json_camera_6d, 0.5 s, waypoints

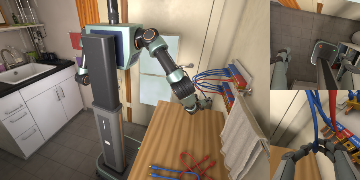R 564 83 1062, 78 -18 60, 50 -40 -77, 9, tips 0 -13 144, 12 12 146, -12 14 146. L -232 -26 1403, 2 86 51, 97 11 -22, 126, tips 0 75 145, 12 -74 147, -12 -74 147. Base. Camera 1523, -2 -86 -51
{"right": {"position": [0.564, 0.083, 1.062], "rotation": [-0.382, -0.897, 0.223, 0.495, -0.402, -0.770], "gripper": 0.009, "thumb": [0.000, -0.013, 0.144], "index": [0.012, 0.012, 0.146], "middle": [-0.012, 0.014, 0.146]}, "left": {"position": [-0.232, -0.026, 1.403], "rotation": [0.246, -0.498, 0.831, 0.969, 0.111, -0.220], "gripper": 0.126, "thumb": [0.000, 0.075, 0.145], "index": [0.012, -0.074, 0.147], "middle": [-0.012, -0.074, 0.147]}, "base": [0.000, 0.000, 0.000]}

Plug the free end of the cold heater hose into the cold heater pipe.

{"right": {"position": [0.578, 0.055, 1.016], "rotation": [-0.745, -0.502, 0.439, 0.124, -0.751, -0.649], "gripper": 0.000, "thumb": [0.000, 0.020, 0.123], "index": [0.012, -0.015, 0.132], "middle": [-0.012, -0.015, 0.132]}, "left": {"position": [-0.232, -0.026, 1.403], "rotation": [0.246, -0.498, 0.832, 0.969, 0.110, -0.221], "gripper": 0.126, "thumb": [0.000, 0.075, 0.145], "index": [0.012, -0.074, 0.147], "middle": [-0.012, -0.074, 0.147]}, "base": [-0.001, 0.000, 0.000]}
